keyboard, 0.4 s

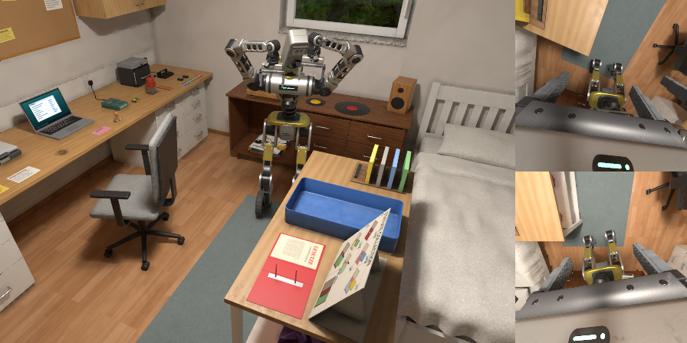R 87 709 1928, 0 100 0, -98 0 17, 110. L 296 665 1903, -3 100 -1, -97 -3 22, 110. Base. Camera 1138, 1 56 83, 100 -1 0

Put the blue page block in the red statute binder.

L> a11 r5 s33 k3 e9 j8
